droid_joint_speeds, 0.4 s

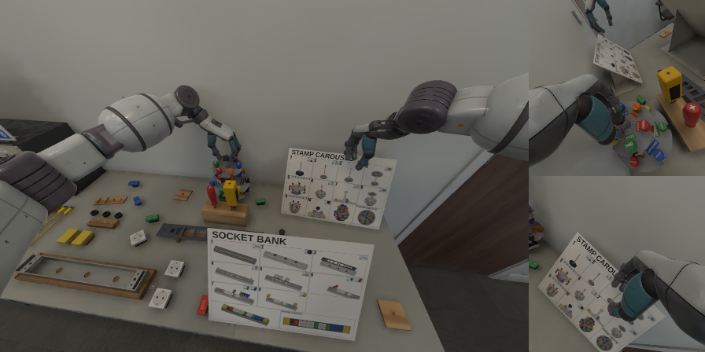R joints 142 67 -123 118 -111 55 -127, 687 -317 1088, -1 0 -100, 100 8 -1, 35, tips 21 30 153, 34 86 155, 9 86 155. L joints 98 39 -71 73 108 -76 -61, 814 167 1016, 0 0 -100, 0 100 0, 31, tips 23 -33 153, 33 -84 154, 9 -85 154. Torso joints 486. Base. Head 0 42. Camera 196 0 1457, 74 0 -67, 0 -100 0

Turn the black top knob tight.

[-0.01, 0.00, 0.00, 0.00, 0.00, 0.00, 0.00, 0.70, 0.000, 0.000, 0.000, 0.000, 0.000, 0.000, 0.000, 0.000, 0.000, -0.01, 0.22, -0.11, 0.43, -0.40, 0.56, 1.13, 0.73, -0.003, 0.003, 0.001, 0.000, -0.002, 0.003, 0.000, 0.000, 0.000, 0.002, 0.000, 0.000, 0.000, 0.00, 0.00]
